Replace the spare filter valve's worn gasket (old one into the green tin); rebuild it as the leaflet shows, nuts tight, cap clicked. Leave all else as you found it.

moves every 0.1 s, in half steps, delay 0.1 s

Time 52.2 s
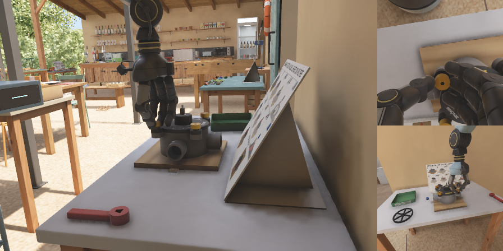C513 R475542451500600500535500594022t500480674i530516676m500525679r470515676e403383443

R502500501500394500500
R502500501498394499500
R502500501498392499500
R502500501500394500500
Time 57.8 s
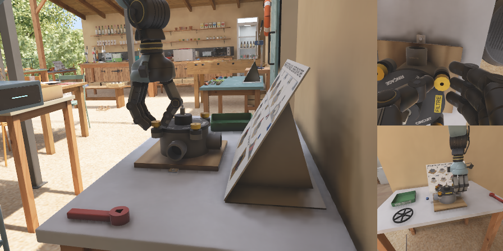C513 R477542452500600500402500519024t500478674i530523677m500526678r470522677e404398503

R501498503500402500500t500509497i500495499m500490497r500495499e497474454
R499498502500396500500
R497498501500394500500
R497498501500396500500i500498500m500488498r500498500
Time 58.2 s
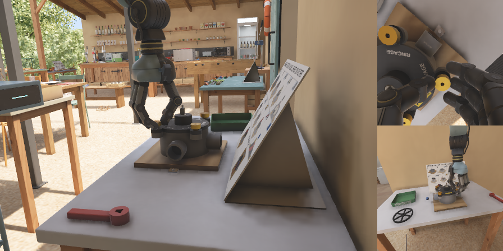C513 R477543452499600500412499453023t500480674i530518676m500526678r470517676e404393494

R497498501501396498500m500488497
R497498501501394498500t500509497
R497498501500394500500i500499500r500499500
R497498501498394499500
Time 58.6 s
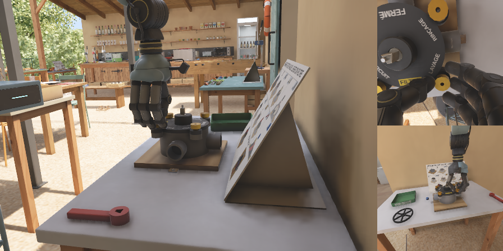C513 R476542453500600500466500406022t500480674i530516676m500525679r470515676e403388483

R498498499500396500500t500510497m500488497
R497498498500396500500
R499498497500396500500
R498498499500394500500e499490455
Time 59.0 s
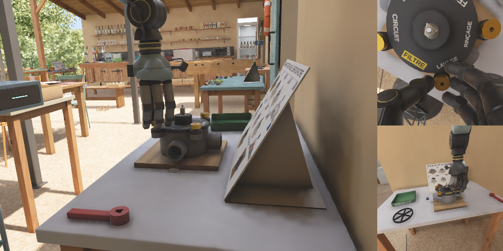C513 R475542453500600499538499408022t500480675i530516676m500525679r470515676e402385473

R498500496500394500500
R499500497500394500500
R500498496500396500500
R500498496500396500500
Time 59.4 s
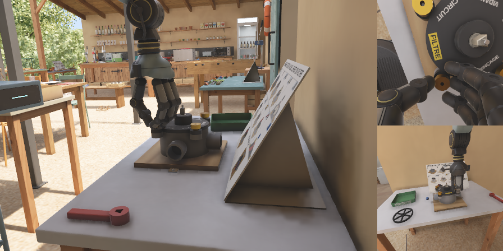C513 R475542452500600499591500458022t500480675i530516676m500525679r470515676e402383464

R500500496500394500500
R500500496499394502500
R502500497499396502500i500499500m500487496r500499500e504500463
R501500498500396500500
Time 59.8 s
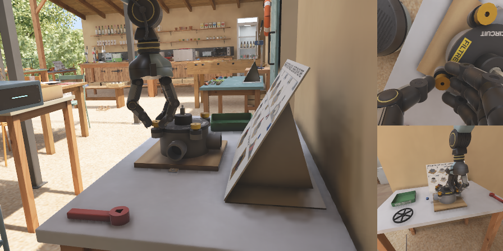C513 R475542451500600499595500531022t500480675i530516676m500525679r470515676e402383454

R501500498500396500500
R502500497500394500500
R503500499499394502500
R503500499500396500500
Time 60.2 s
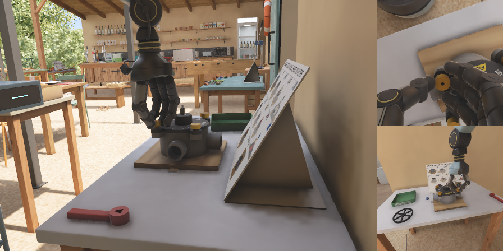C513 R475542451500600500549500587022t500480675i530515676m500525679r470514676e402383446

R503500499500396500500
R503498499500394500500
R503498499500392500500
R502500501500390500500t500510497i500499500m500485496r500499500e504508458
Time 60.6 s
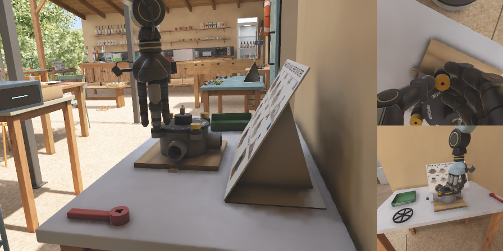C513 R476542451500600500477500597022t500480675i530515676m500526679r470514676e403384437

R502500501500392500500
R503500502500424500500
R500500500500466500500
hold
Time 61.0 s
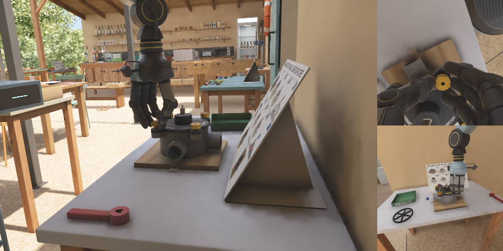C513 R477542451500600500425500566022t500481675i530514676m500526680r470513676e403386428

Ri500499500m500483495r500499500
hold
R501494498500502500500
R501476494500504500500
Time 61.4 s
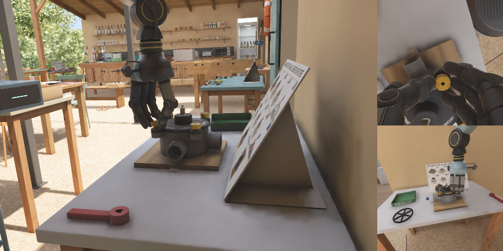C513 R476542451500600500424500565022t500481675i530513676m500526680r470512676e403386428

R505468475500516500500
R516478433500536500500
R527500400500554500500
R534516380500562500500
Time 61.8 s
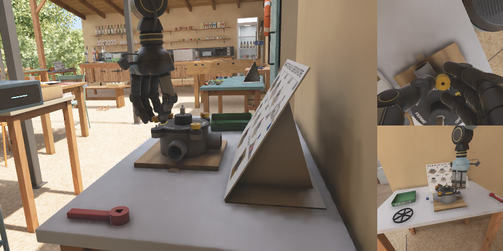C513 R478538443500600500436500577022t500481675i530513676m500526680r470512676e400384427

R532522379500566500500
R531532381500566500500
R528548389500564500500
R523570407500564500500
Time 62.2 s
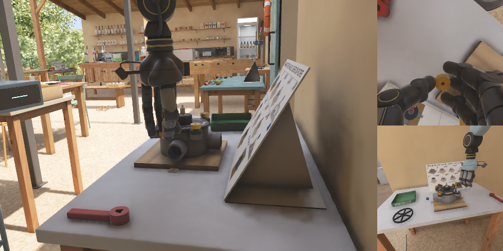C513 R485543419500600500477499597022t500481675i530513676m500526680r470512676e404388420

R517588431498562499500
R511600458498556499500
R505592480498544499500
R501564494498524499500
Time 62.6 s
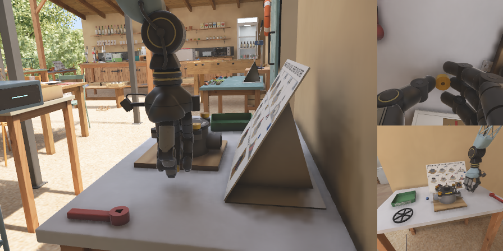C513 R488561406499600501518500598022t500481675i530513676m500526680r470512676e416399415

R501534503
hold
R499504502
hold
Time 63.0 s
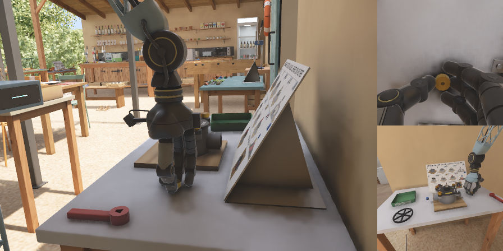C513 R488567406500600500525500597021t500481675i530513676m500526679r470512676e421404415

hold
R500500500500500500500
hold
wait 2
R500500500500500500500
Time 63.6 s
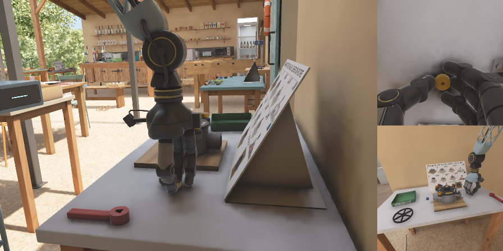C513 R488567406500600500525500597022t500481675i530513676m500526680r470512676e421404415

hold
Rm500483494
hold
Rt500508498m500486496
R500502500500498500500t500503499m500495499
